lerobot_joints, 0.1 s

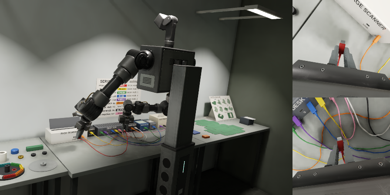R joints 16 1 -63 91 7 -98 85, 376 12 850, 20 -12 -97, -49 -87 1, 16. L joints 7 42 -28 101 -52 -61 104, 437 377 847, 35 12 -93, 31 -95 -1, 16. Torso joints 918. Base. Camera -934 1259 1436, 66 -73 -17, -73 -68 10
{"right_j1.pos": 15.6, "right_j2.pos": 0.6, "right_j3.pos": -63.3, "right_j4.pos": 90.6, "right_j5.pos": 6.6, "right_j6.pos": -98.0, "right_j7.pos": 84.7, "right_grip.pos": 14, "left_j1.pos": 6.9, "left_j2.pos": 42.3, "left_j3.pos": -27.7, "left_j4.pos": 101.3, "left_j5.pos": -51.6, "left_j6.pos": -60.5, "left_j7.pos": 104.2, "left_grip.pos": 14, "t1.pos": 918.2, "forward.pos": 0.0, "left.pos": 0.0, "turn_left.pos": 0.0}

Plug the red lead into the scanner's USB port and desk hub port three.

{"right_j1.pos": 17.7, "right_j2.pos": -1.5, "right_j3.pos": -59.7, "right_j4.pos": 84.9, "right_j5.pos": 2.5, "right_j6.pos": -92.3, "right_j7.pos": 76.9, "right_grip.pos": 0, "left_j1.pos": 11.4, "left_j2.pos": 41.7, "left_j3.pos": -30.4, "left_j4.pos": 96.6, "left_j5.pos": -51.8, "left_j6.pos": -55.0, "left_j7.pos": 95.3, "left_grip.pos": 0, "t1.pos": 918.2, "forward.pos": 0.0, "left.pos": 0.0, "turn_left.pos": 0.0}
